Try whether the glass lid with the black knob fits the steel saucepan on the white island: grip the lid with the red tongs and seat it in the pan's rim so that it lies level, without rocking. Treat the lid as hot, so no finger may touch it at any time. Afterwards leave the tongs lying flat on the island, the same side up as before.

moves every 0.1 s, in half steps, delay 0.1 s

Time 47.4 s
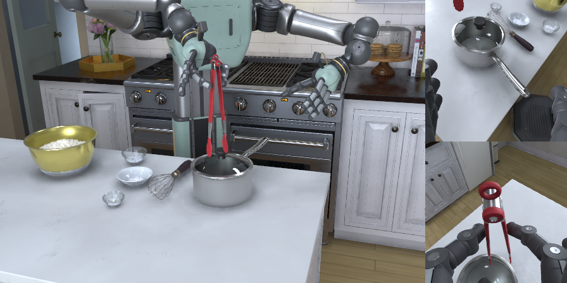C521 R499574543538555425411500454021t500480646i523586641m500518647r477586641e399523613 L560601593421557479469492595126t500576645i523426647m500426647r477426647e629568683

R476530401
R478530402
R479532403
R479536403
R481536405e547520475
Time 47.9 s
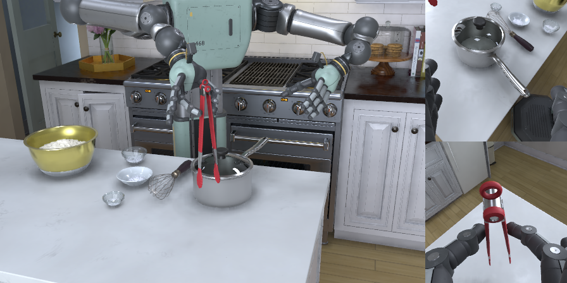C521 R492583514538555425411500454021t500480646i523585641m500519647r477585641e401531609 L560601593421557479469492595126t500576645i523426647m500426647r477426647e629568683

R478536402e555526472
R479534403e565532470
R481538405
R482536409
R483536417
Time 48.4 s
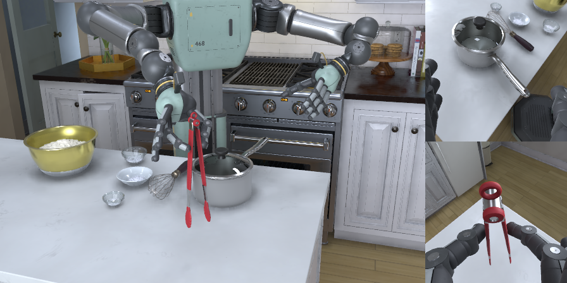C521 R487594486538555425411500454021t500480646i523585641m500519647r477585641e416539602 L559601593421557479469492595126t500576645i523426647m500426647r477426647e629568683

R479548443e585550483
R475564474
R468558514
R460542553
R455524577501500501500
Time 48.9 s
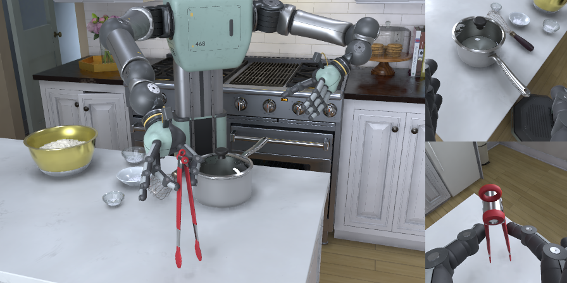C521 R480609474538555426411500454021t500480646i523585641m500519647r477585641e427549599 L560601593420557479469492595126t500576645i523426647m500426647r477426647e629568683

R452520592507496504500
R450520595512494505500
R447530595516490509500
R445546588521488513500
R443558581525486514500
